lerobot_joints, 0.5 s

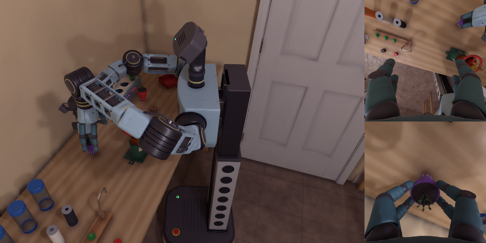R joints 103 -4 -117 56 -64 75 130, 537 35 927, 0 0 -100, -25 97 0, 40, tips 19 -28 130, 19 28 131, -19 29 131, -19 -29 131. L joints -17 134 44 101 -45 98 -52, 403 255 1194, 0 0 -100, 0 -100 0, 112, tips 19 66 131, 19 -66 131, -19 -66 131, -19 66 131. Torso joints 679. Base. Camera 85 948 1890, 2 -74 -67, -100 -3 1
{"right_j1.pos": 102.6, "right_j2.pos": -4.0, "right_j3.pos": -116.6, "right_j4.pos": 56.3, "right_j5.pos": -63.8, "right_j6.pos": 75.3, "right_j7.pos": 129.6, "right_grip.pos": 36, "right_thumb_x.pos": 18.9, "right_thumb_y.pos": -28.3, "right_thumb_z.pos": 130.5, "right_index_x.pos": 18.6, "right_index_y.pos": 28.0, "right_index_z.pos": 130.7, "right_middle_x.pos": -18.6, "right_middle_y.pos": 28.8, "right_middle_z.pos": 130.8, "right_ring_x.pos": -18.6, "right_ring_y.pos": -29.2, "right_ring_z.pos": 130.7, "left_j1.pos": -17.5, "left_j2.pos": 133.9, "left_j3.pos": 44.1, "left_j4.pos": 100.8, "left_j5.pos": -45.2, "left_j6.pos": 97.6, "left_j7.pos": -52.1, "left_grip.pos": 100, "left_thumb_x.pos": 18.6, "left_thumb_y.pos": 66.1, "left_thumb_z.pos": 131.0, "left_index_x.pos": 18.6, "left_index_y.pos": -66.1, "left_index_z.pos": 131.0, "left_middle_x.pos": -18.6, "left_middle_y.pos": -66.1, "left_middle_z.pos": 131.0, "left_ring_x.pos": -18.6, "left_ring_y.pos": 66.1, "left_ring_z.pos": 131.0, "t1.pos": 679.4, "forward.pos": 0.0, "left.pos": 0.0, "turn_left.pos": 0.0}

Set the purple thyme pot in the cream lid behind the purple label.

{"right_j1.pos": 115.1, "right_j2.pos": 19.7, "right_j3.pos": -117.5, "right_j4.pos": 81.1, "right_j5.pos": -63.2, "right_j6.pos": 76.9, "right_j7.pos": 137.6, "right_grip.pos": 23, "right_thumb_x.pos": 18.7, "right_thumb_y.pos": -20.6, "right_thumb_z.pos": 129.0, "right_index_x.pos": 18.6, "right_index_y.pos": 15.2, "right_index_z.pos": 127.7, "right_middle_x.pos": -18.6, "right_middle_y.pos": 15.7, "right_middle_z.pos": 127.9, "right_ring_x.pos": -18.6, "right_ring_y.pos": -15.6, "right_ring_z.pos": 127.8, "left_j1.pos": -17.5, "left_j2.pos": 133.8, "left_j3.pos": 44.0, "left_j4.pos": 100.8, "left_j5.pos": -45.2, "left_j6.pos": 97.6, "left_j7.pos": -52.1, "left_grip.pos": 100, "left_thumb_x.pos": 18.6, "left_thumb_y.pos": 66.1, "left_thumb_z.pos": 131.0, "left_index_x.pos": 18.6, "left_index_y.pos": -66.1, "left_index_z.pos": 131.0, "left_middle_x.pos": -18.6, "left_middle_y.pos": -66.1, "left_middle_z.pos": 131.0, "left_ring_x.pos": -18.6, "left_ring_y.pos": 66.1, "left_ring_z.pos": 131.0, "t1.pos": 679.4, "forward.pos": 0.0, "left.pos": 0.0, "turn_left.pos": 0.0}
